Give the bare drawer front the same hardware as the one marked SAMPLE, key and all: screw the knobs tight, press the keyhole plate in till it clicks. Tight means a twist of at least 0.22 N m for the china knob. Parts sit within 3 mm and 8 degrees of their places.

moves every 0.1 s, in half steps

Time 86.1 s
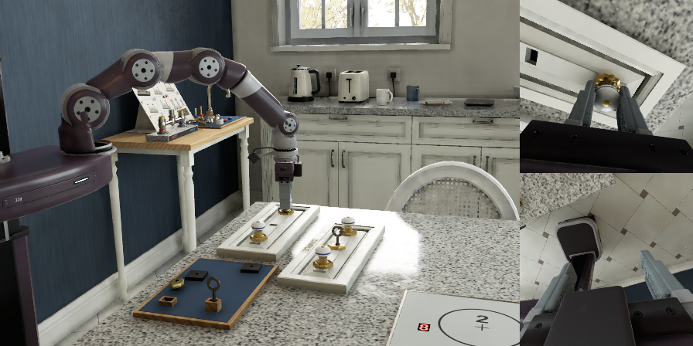C514 R380570489499600500451500413094e353471536 L513630675500600500521500598032e463529656

L497496499500620500500
L497496499498620501500
L497496499498618501500
L497496499498618501500
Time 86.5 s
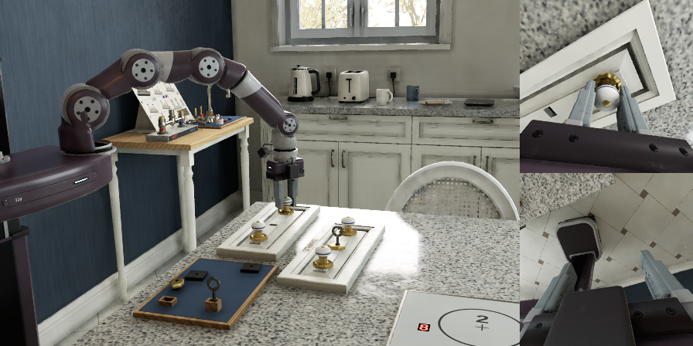C514 R380570489499600500451500413094e353471536 L513630675500600500590500545033e462529656

L497496499499620503500
L497496499501620502500
L497498499500620500500
L497498499498618501500
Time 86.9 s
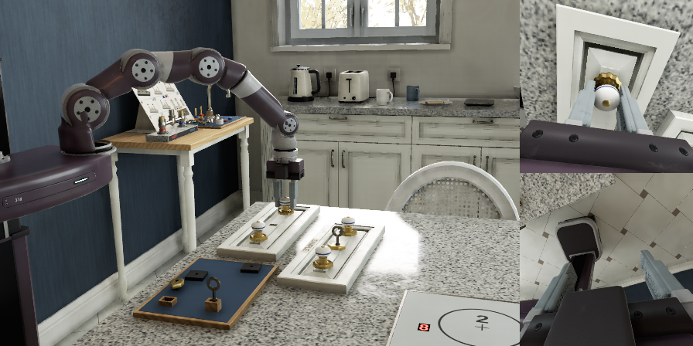C514 R380570489499600500451500413094e353471536 L514630675500600500591500458032e463529656

L497498499498610501500
L497498499500570500500
L497498499500526500500
hold
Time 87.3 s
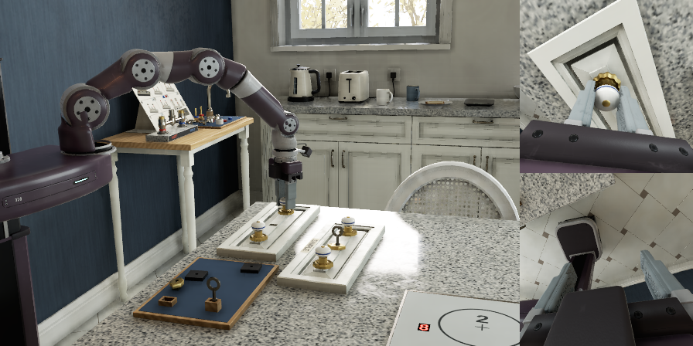C514 R380570489499600500451500413094e353471536 L514630675500600500556500417032e463529656

hold
L497496499500450500514
L497496499502400499509
L497498499502382499500
